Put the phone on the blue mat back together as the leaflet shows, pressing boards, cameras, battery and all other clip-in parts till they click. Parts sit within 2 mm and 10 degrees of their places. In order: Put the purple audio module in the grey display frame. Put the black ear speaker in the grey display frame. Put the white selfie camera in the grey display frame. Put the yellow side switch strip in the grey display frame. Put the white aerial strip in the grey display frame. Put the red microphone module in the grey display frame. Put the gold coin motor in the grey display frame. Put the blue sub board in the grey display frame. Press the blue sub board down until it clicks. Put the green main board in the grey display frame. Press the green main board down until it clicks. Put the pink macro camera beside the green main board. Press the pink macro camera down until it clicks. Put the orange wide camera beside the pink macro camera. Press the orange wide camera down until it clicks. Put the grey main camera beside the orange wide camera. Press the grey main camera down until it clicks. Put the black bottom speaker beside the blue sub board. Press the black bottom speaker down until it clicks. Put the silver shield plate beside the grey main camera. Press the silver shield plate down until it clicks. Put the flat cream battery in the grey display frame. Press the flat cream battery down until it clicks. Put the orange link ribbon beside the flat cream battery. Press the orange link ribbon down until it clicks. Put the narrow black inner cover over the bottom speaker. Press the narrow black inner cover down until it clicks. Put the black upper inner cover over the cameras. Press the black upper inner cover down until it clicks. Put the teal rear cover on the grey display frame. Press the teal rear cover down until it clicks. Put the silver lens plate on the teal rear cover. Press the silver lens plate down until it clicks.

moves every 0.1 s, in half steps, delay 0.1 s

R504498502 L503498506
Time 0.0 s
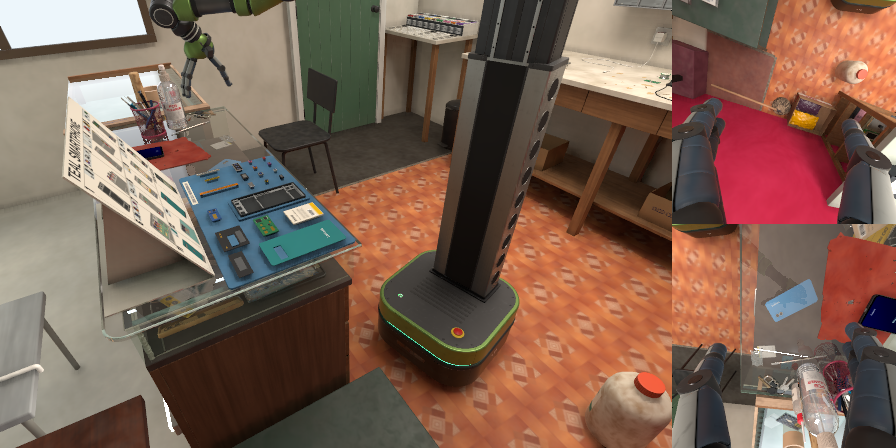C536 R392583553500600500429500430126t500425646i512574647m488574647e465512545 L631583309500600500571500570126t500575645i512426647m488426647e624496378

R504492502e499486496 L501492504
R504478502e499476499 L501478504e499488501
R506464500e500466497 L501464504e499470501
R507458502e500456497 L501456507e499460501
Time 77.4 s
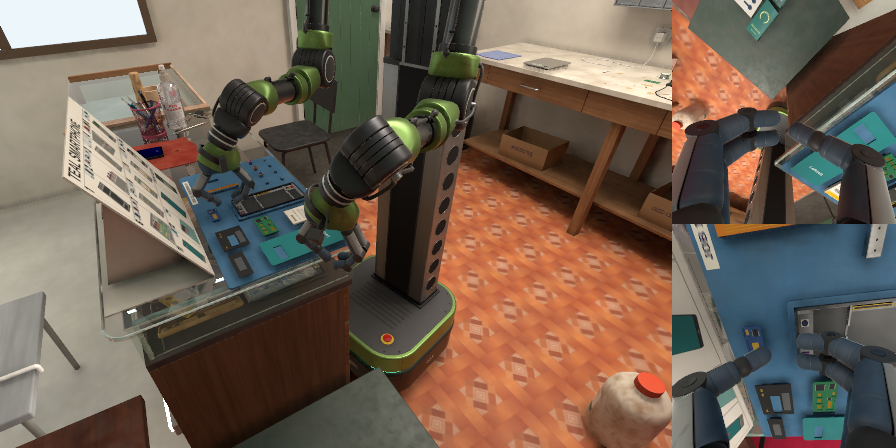C536 R426617431496600498587504549024t500479629i512521631m488519631e478563521 L493610374500600501407500538008t500513629i512488631m488489631e551563442

R474532483
hold
hold
hold
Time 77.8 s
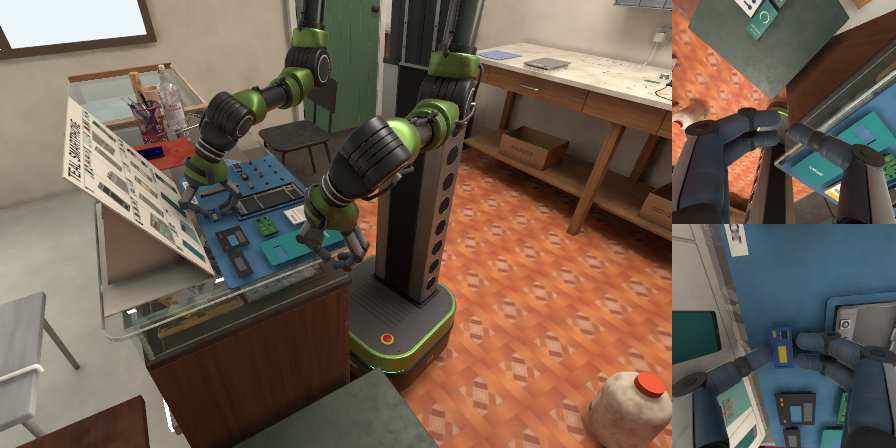C536 R423621429496600498587505550024t500479629i512521631m488519631e476562518 L493610374500600501407500538008t500513629i512488631m488489631e551563442

hold
hold
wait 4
Rt500504500i500495500m500496500
Rt500505500m500495500
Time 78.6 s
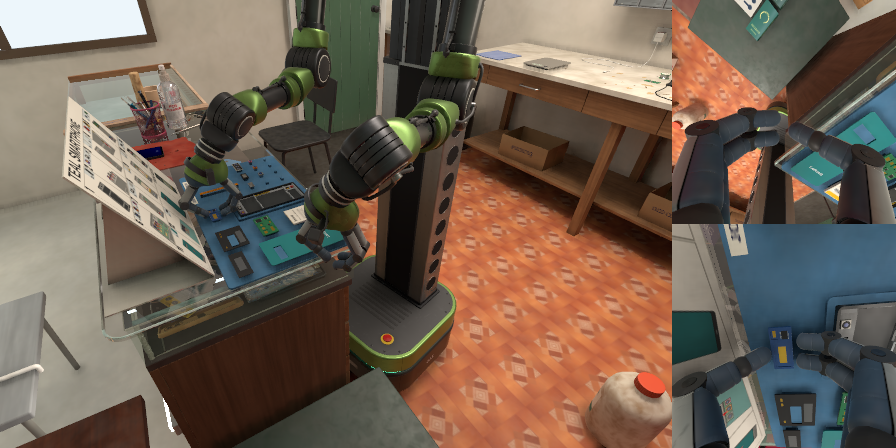C536 R423621429496600497587505550024t500479629i512520631m488519631e476562518 L493610374500600501407500538008t500513629i512488631m488489631e551563442

Rt500505500i500495500m500495500
Rt500505500i500495500m500495500
Rt500505500i500495500m500495500
Rt500505500i500499500m500500499
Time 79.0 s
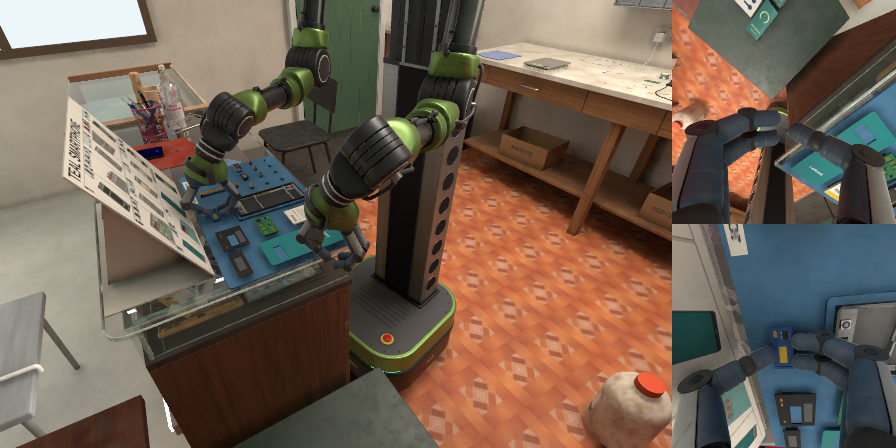C536 R423621429496600497587505550013t500485629i512515631m488514631e476562518 L493610374500600501407500538008t500513629i512488631m488489631e551563442

Rt500501500i500499499m500499499
Rt500502498i500497498m500497498
R501498504t500503497i500496498m500496498
R508478506
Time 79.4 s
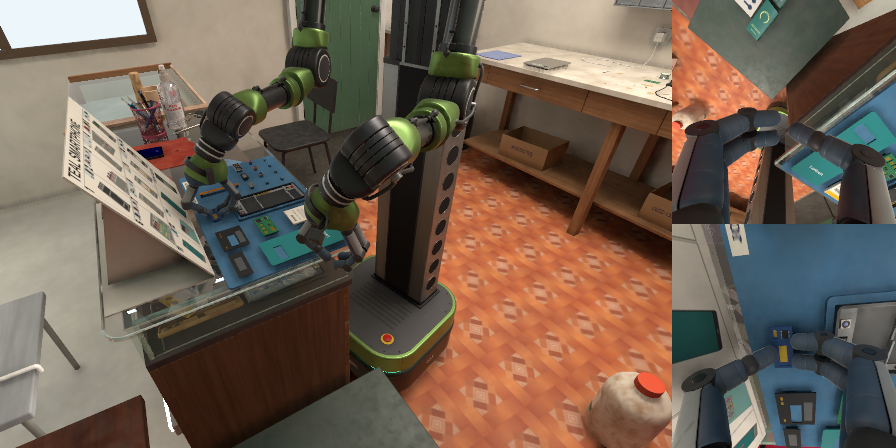C536 R423621429496600497587505550012t500485629i512515631m488515631e476562518 L493610374500600501407500538008t500513629i512488631m488489631e551563442

R521458514
R554454529503500497500
R588466547503500494500
R613482559505500493500
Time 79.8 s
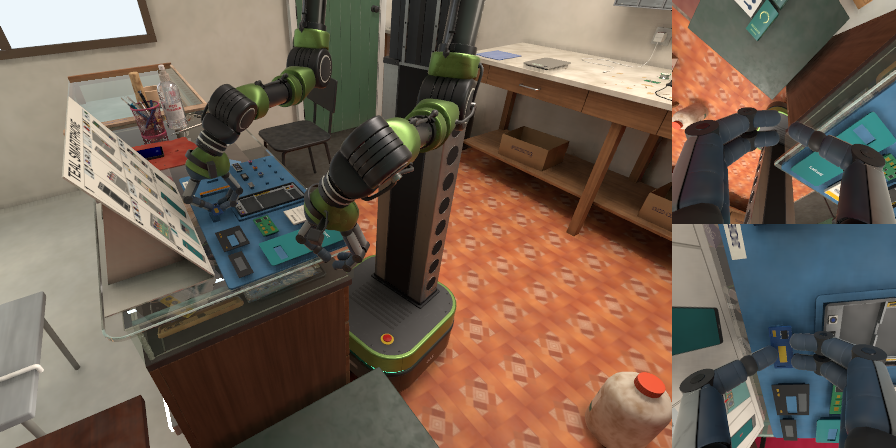C536 R425617430496600497587505550012t500485629i512514631m488514631e477563520 L493610374500600501407500538008t500513629i512488631m488489631e551563442

R624492565506500492500
R627498568506500492500
R628500570506500492500
R627502568506500492500
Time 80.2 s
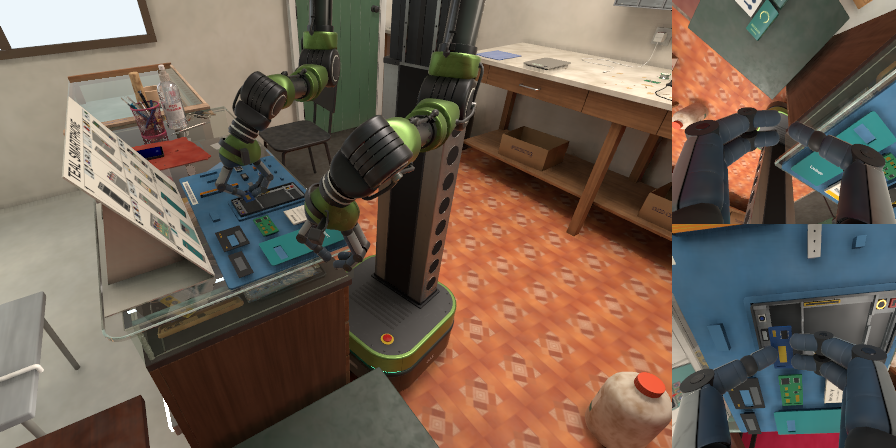C536 R444614440499600500587501550012t500485629i512514631m488514631e484565531 L493610374500600501407500538008t500513629i512488631m488489631e551563442

R622506565506500492500
R598520551
R566534537
R537532520
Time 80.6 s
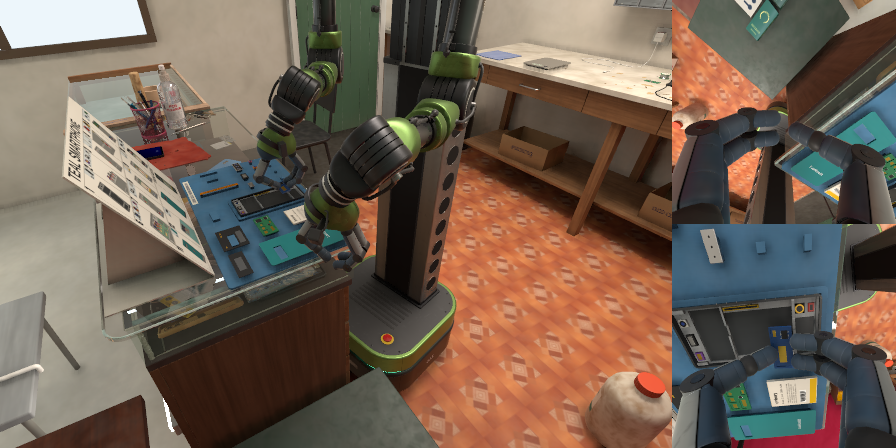C536 R464616450503600503587496550012t500485629i512514631m488514631e488566544 L493610374500600501407500538008t500513629i512488631m488489631e551563442

R515520511500500497500
hold
hold
R501500501
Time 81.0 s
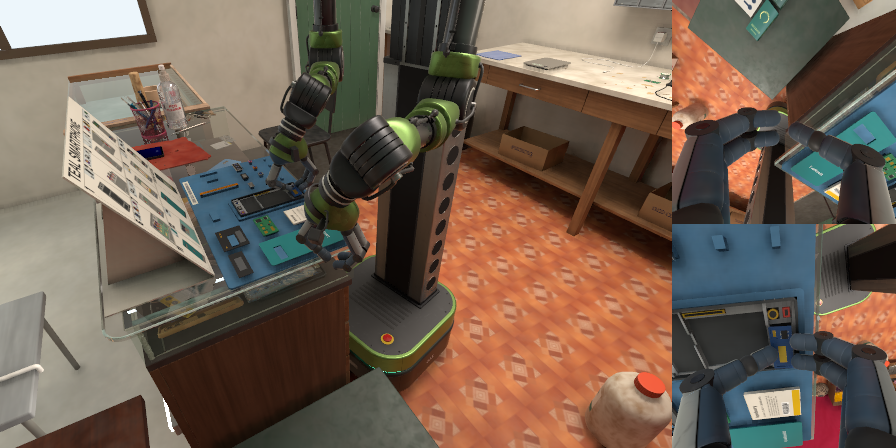C536 R467620452504600503587495550012t500485629i512514631m488514631e488566545 L493610374500600501407500538008t500513629i512488631m488489631e551563442

hold
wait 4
R500502503
hold
R503504503
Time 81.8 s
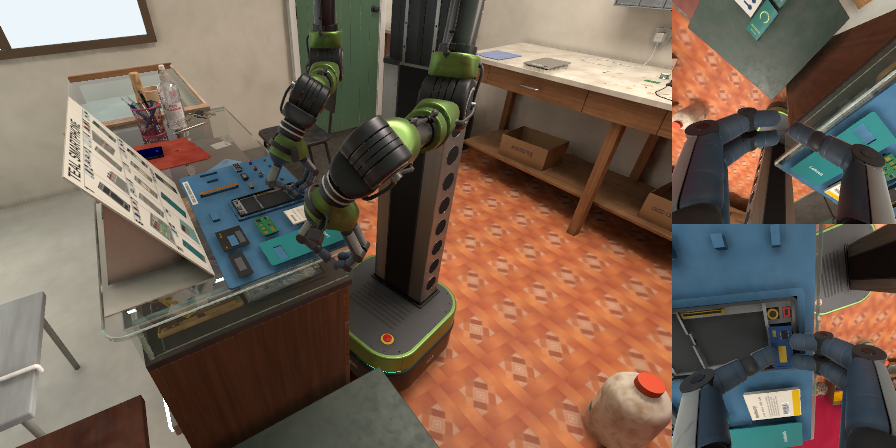C536 R467620452504600503587495550012t500485629i512514631m488514631e488566545 L493610374500600501407500538008t500513629i512488631m488489631e551563442

hold
R501500501
hold
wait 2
Ri500498499m500498500
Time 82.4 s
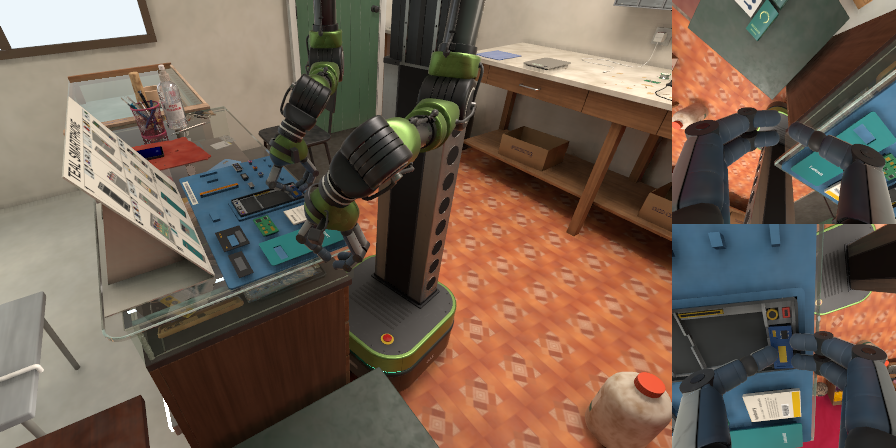C536 R468620452504600503587495550012t500485629i512514631m488514631e488566545 L493610374500600501407500538008t500513629i512488631m488489631e551563442

Rt500501500i500499500m500499500
Rt500499500i500501500m500501500
Rt500497500i500502500m500502500
Ri500503500m500503500
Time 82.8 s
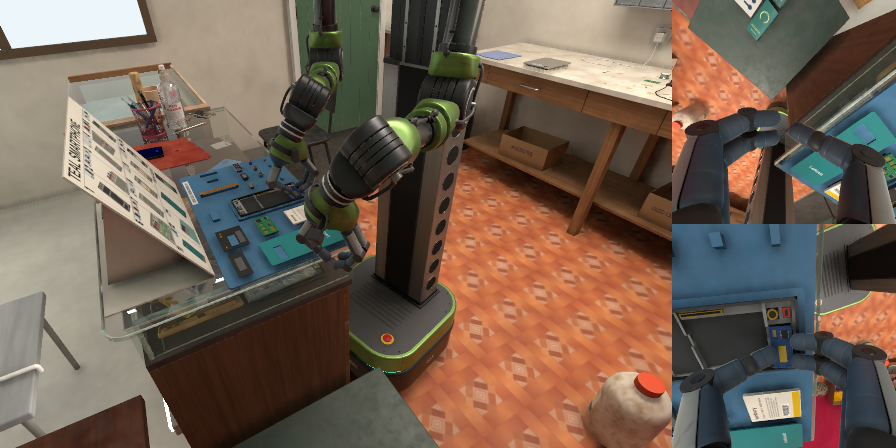C536 R468620452504600503587495550014t500484629i512515631m488515631e488566545 L493610374500600501407500538008t500513629i512488631m488489631e551563442

Rt500497500i500503500
hold
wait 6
R504500504t500499500i500501499m500502499
R510500508
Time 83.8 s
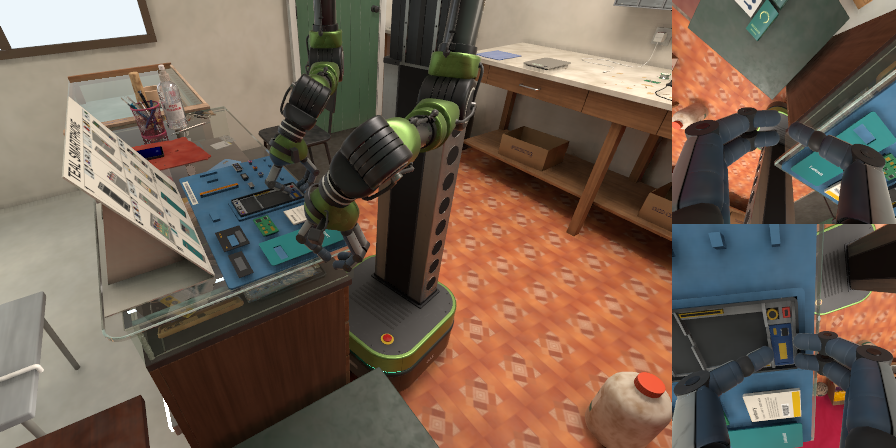C536 R468620452504600503587495550020t500481629i512518631m488517631e488566545 L493610374500600501407500538008t500513629i512488631m488489631e551563442

R515500511500500497500t500499500
R518500514502500496500i500501500m500501500
R516500512503500494500
R514500509
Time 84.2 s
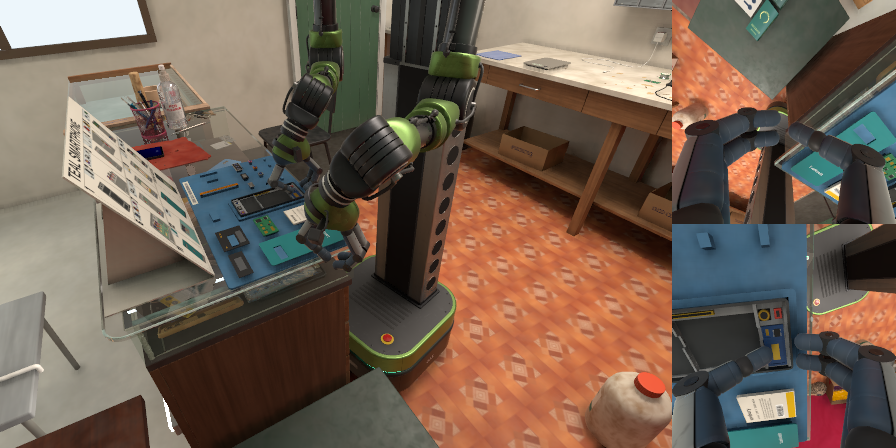C536 R470620453506600504586493550022t500480629i512519630m488519630e488566546 L493610374500600501407500538008t500513629i512488631m488489631e551563442

R508502506
R504506504
R501512504
R500514506
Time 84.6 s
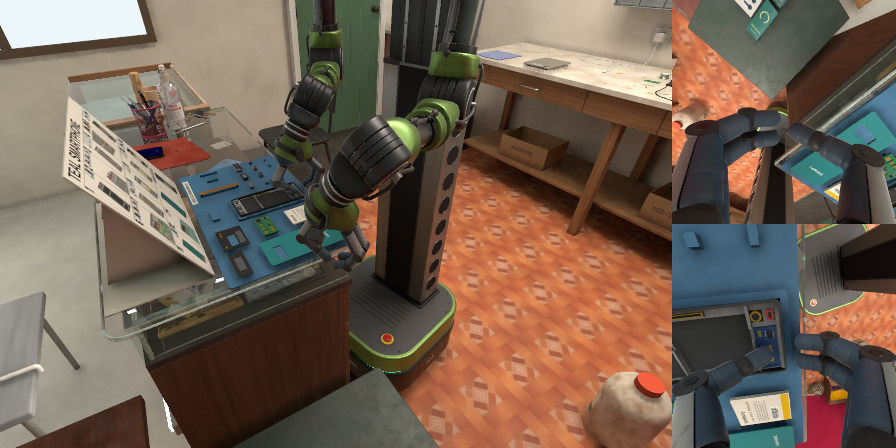C536 R471621454507600504586492550022t500480629i512519630m488519630e488566546 L493610374500600501407500538008t500513629i512488631m488489631e551563442

R497516506
R498518507t500499501
R498518507t500498502
Rt500497503
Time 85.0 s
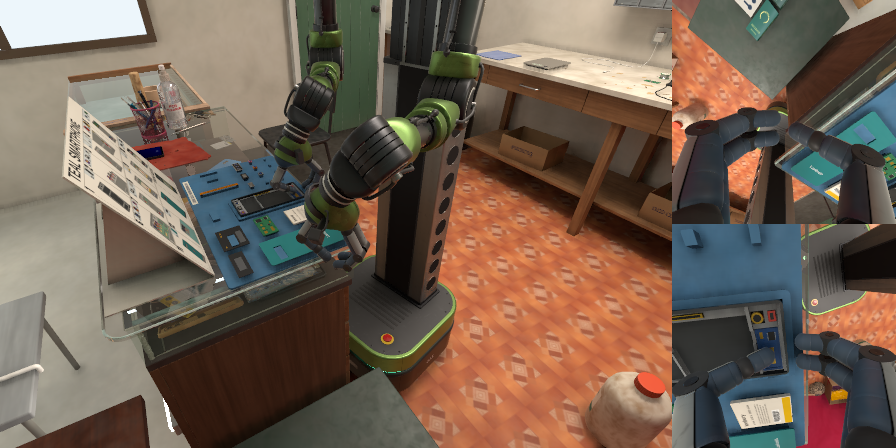C536 R470622453506600504586493550019t500483627i512519630m488519630e488566547 L493610374500600501407500538008t500513629i512488631m488489631e551563442

Rt500496504
Rt500495504
Rt500494505 L500498503
Rt500494506
R504506507t500493506
R505494506t500492506
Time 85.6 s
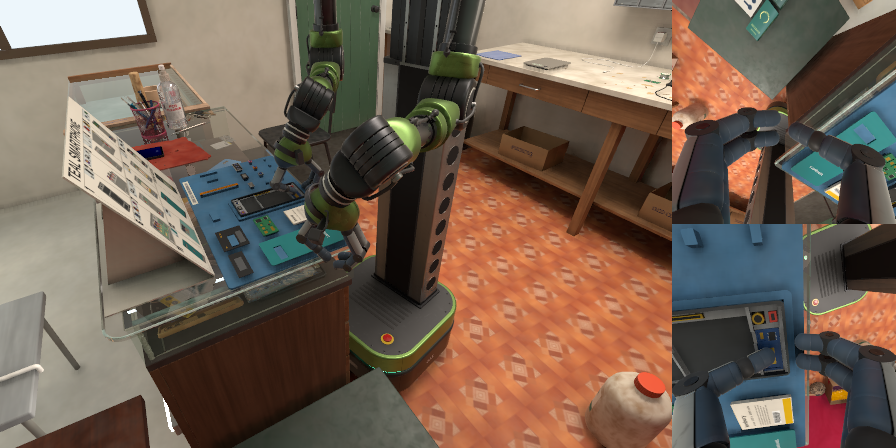C536 R470622453506600503586493550019t500483627i512519630m488519630e488566547 L493610374500600501407500538008t500513629i512488631m488489631e551563442

R501480499t500492506
R495464486
R481458455499500501500t500487503i500506500m500507500
R467466422495500507500t500492499
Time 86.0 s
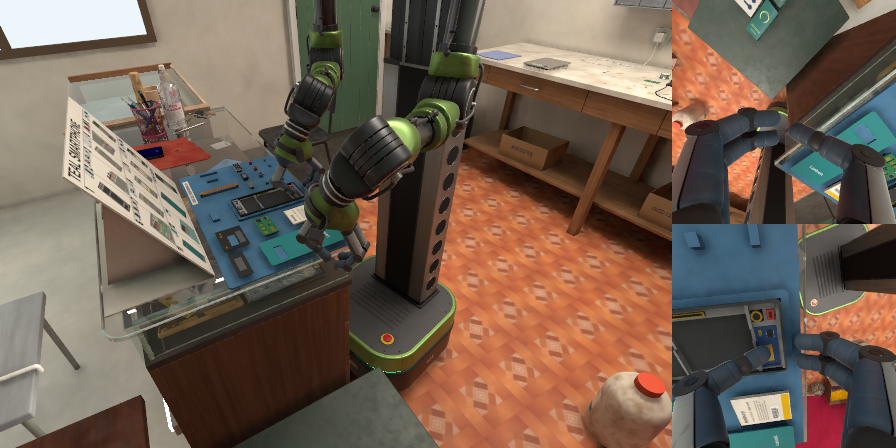C536 R470619453507600504586492550027t500475633i512519630m488519630e488566544 L493610374500600501407500538008t500513629i512488631m488489631e551563442

R454480393492500510500t500498497
R445492377494500511500t500503497i500503500m500502500
R442496371492500512500t500504498
R442500371492500512500
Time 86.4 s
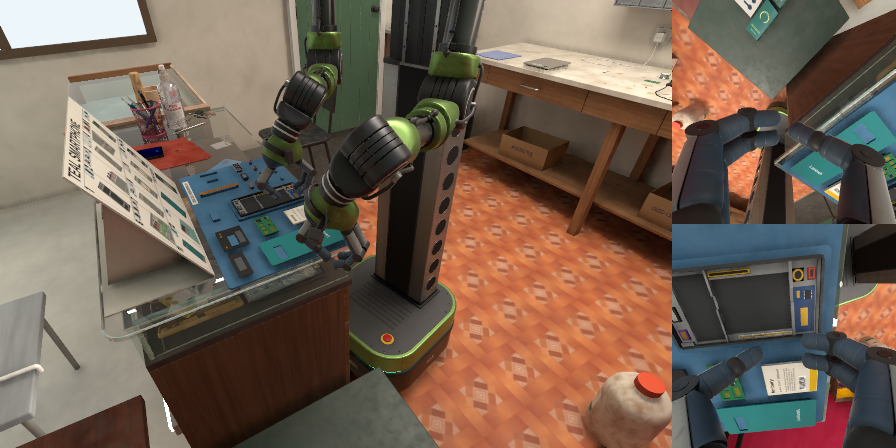C536 R463616436502600502587497550037t500472630i512525630m488525630e486565528 L493610374500600501407500538008t500513629i512488631m488489631e551563442

R451512390494500511500
R465530421
R479536457
R491528481
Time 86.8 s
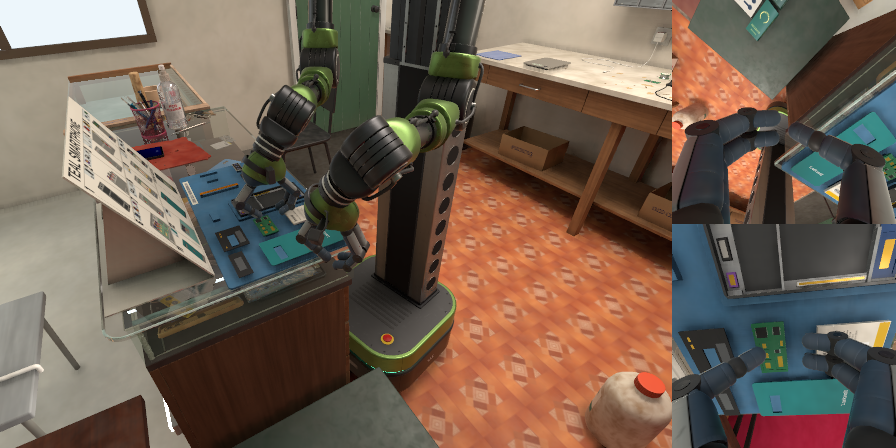C536 R455619419497600500587503550035t500473630i512526631m488525630e484561514 L493610374500600501407500538008t500513629i512488631m488489631e551563442

hold
hold
hold
hold
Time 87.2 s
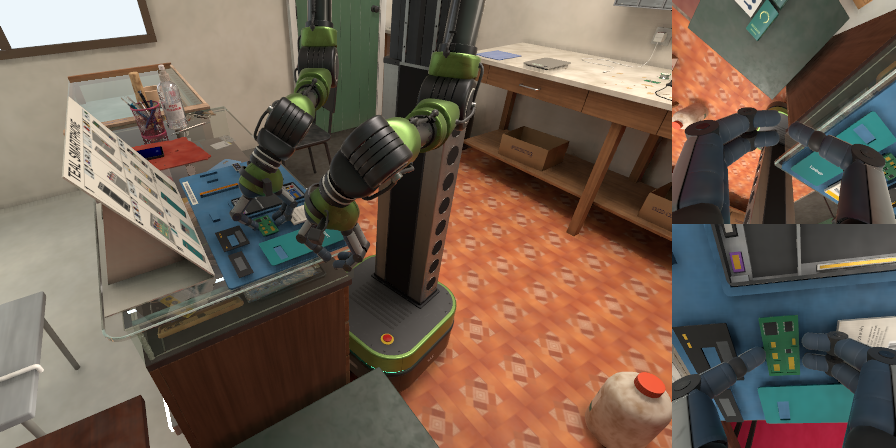C536 R455621417497600499587503550035t500473630i512526631m488525630e483561513 L493610374500600501407500538008t500513629i512488631m488489631e552563442

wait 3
R500498503
Rt500505500i500496500m500496500
Ri500495500m500495500
Rt500505500i500495500
Ri500495500m500495500
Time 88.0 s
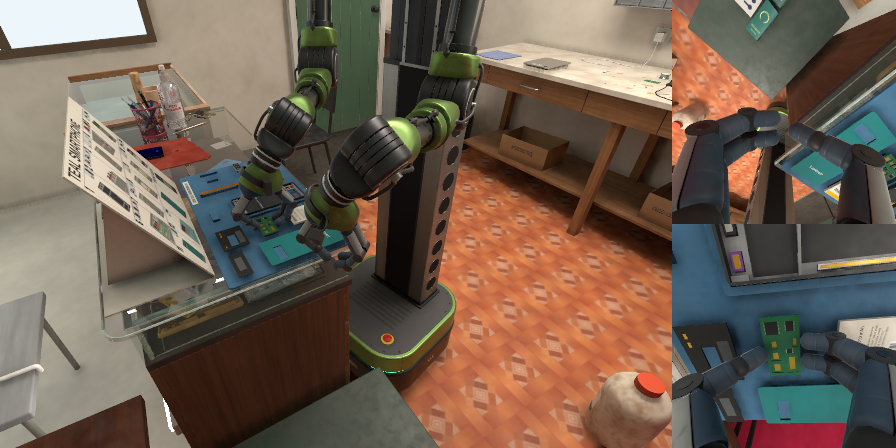C536 R455621417497600499587503550028t500477630i512522631m488522630e483561513 L493610374500600501407500538008t500513629i512488631m488489631e551563442

R500498503t500502499i500499500m500499500
Rt500503498i500499499m500498499
R498496504t500503498i500499499
R495480510t500504499i500497499m500497499
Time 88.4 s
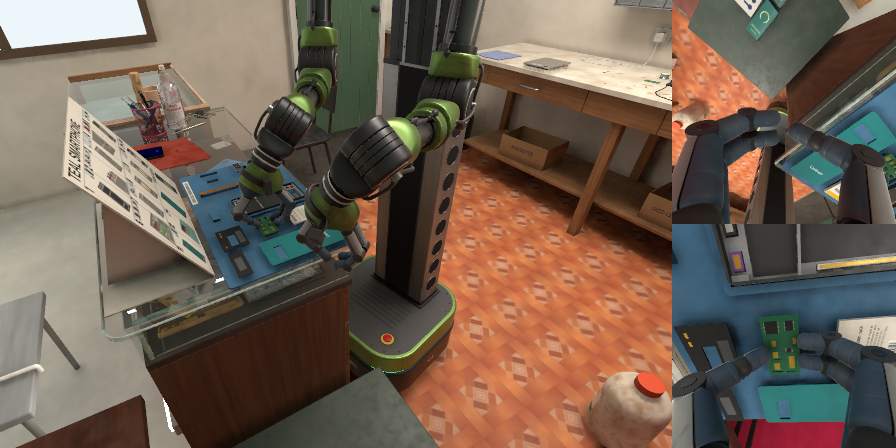C536 R455621417497600499587504550025t500479629i512521631m488521631e483561513 L493610374500600501407500538008t500513629i512488631m488489631e551563442

R489462524499500499500
R471460554500500497500
R454470586503500494500t500504498
R441488608505500493500
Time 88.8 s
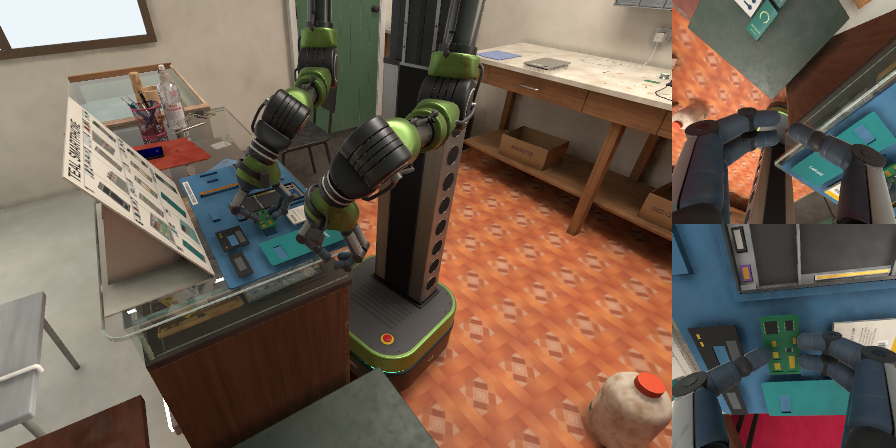C536 R452616422498600499587503550025t500479630i512521631m488521631e483563518 L493610374500600501407500538008t500513629i512488631m488489631e551563442

R440500612503500492500
R451520591
R467532562
R484530533
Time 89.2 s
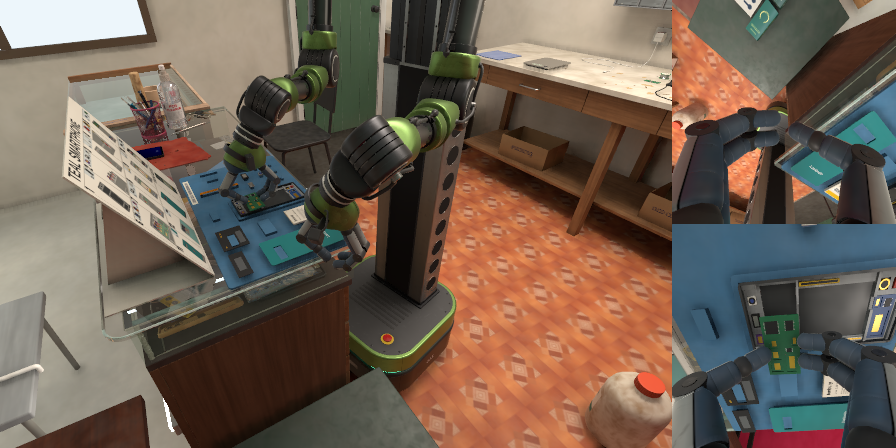C536 R443617438502600500587499550025t500479630i512521631m488521631e483565530 L493610374500600501407500538008t500513629i512488631m488489631e551563442

hold
hold
R500502503
hold
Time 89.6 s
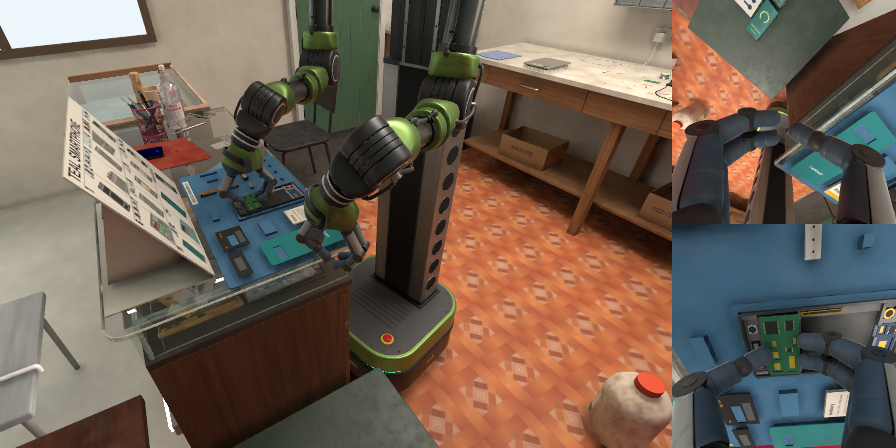C536 R442620440502600500587499550025t500479630i512521631m488521631e483565531 L493610374500600501407500538008t500513629i512488631m488489631e551563442

hold
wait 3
R501502501501500501500
R501504501
hold
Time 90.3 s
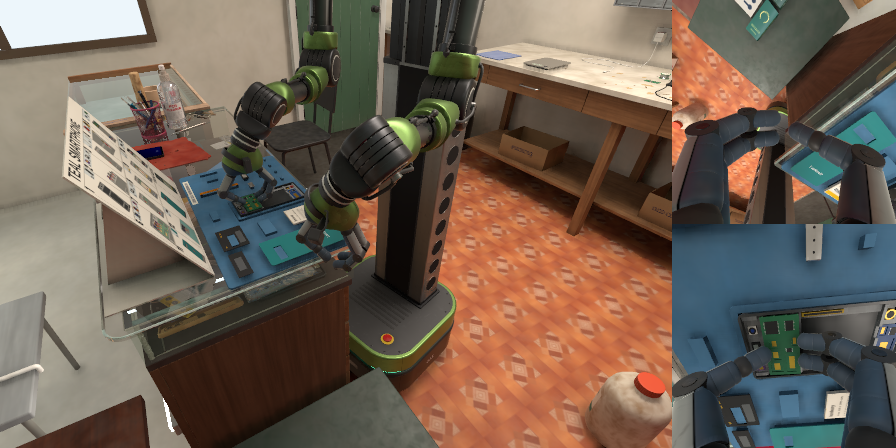C536 R442621440501600501587499550025t500479630i512521631m488521631e483565531 L493610374500600501407500538008t500513629i512488631m488489631e551563442

R500502500
hold
hold
R501498501
hold
